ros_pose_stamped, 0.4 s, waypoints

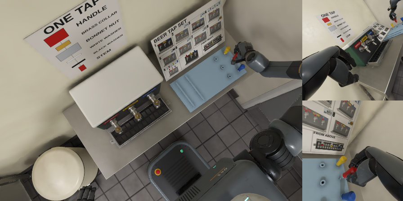R 389 -610 915, 1 0 -100, 71 -70 1, 18, tips 17 28 124, 25 62 124, 6 62 125, -13 42 58. L 330 370 976, 37 -39 -84, -60 59 -54, 22, tips 17 -27 123, 25 -66 124, 6 -66 125, -14 -66 121. Base. Camera 316 44 2107, 15 -13 -98, -65 -76 0
right_pose: {position: {x: 0.3885, y: -0.6097, z: 0.9153}, orientation: {x: 0.922, y: 0.387, z: 0.002, w: 0.003}}
right_gripper: {position: 0.0176}
right_thumb: {thumb_x: 0.0167, thumb_y: 0.0283, thumb_z: 0.1237}
right_index: {index_x: 0.0249, index_y: 0.0624, index_z: 0.1243}
right_middle: {middle_x: 0.0056, middle_y: 0.0622, middle_z: 0.1247}
right_ring: {ring_x: -0.0135, ring_y: 0.0424, ring_z: 0.0575}
left_pose: {position: {x: 0.3299, y: 0.3704, z: 0.9764}, orientation: {x: -0.371, y: 0.886, z: -0.260, w: 0.100}}
left_gripper: {position: 0.0220}
left_thumb: {thumb_x: 0.0165, thumb_y: -0.0274, thumb_z: 0.1232}
left_index: {index_x: 0.0252, index_y: -0.0659, index_z: 0.1245}
left_middle: {middle_x: 0.0056, middle_y: -0.0658, middle_z: 0.1249}
left_ring: {ring_x: -0.0143, ring_y: -0.0662, ring_z: 0.1210}
base: {forward: 0.0000, left: 0.0000, turn_left: 0.000}

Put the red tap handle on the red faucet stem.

right_pose: {position: {x: 0.3979, y: -0.5247, z: 0.9638}, orientation: {x: 0.906, y: 0.424, z: 0.001, w: 0.001}}
right_gripper: {position: 0.0025}
right_thumb: {thumb_x: 0.0177, thumb_y: 0.0378, thumb_z: 0.1212}
right_index: {index_x: 0.0249, index_y: 0.0584, index_z: 0.1233}
right_middle: {middle_x: 0.0056, middle_y: 0.0582, middle_z: 0.1227}
right_ring: {ring_x: -0.0135, ring_y: 0.0424, ring_z: 0.0565}
left_pose: {position: {x: 0.3299, y: 0.3709, z: 0.9760}, orientation: {x: -0.371, y: 0.886, z: -0.260, w: 0.100}}
left_gripper: {position: 0.0222}
left_thumb: {thumb_x: 0.0168, thumb_y: -0.0268, thumb_z: 0.1229}
left_index: {index_x: 0.0248, index_y: -0.0660, index_z: 0.1244}
left_middle: {middle_x: 0.0056, middle_y: -0.0656, middle_z: 0.1247}
left_ring: {ring_x: -0.0140, ring_y: -0.0659, ring_z: 0.1210}
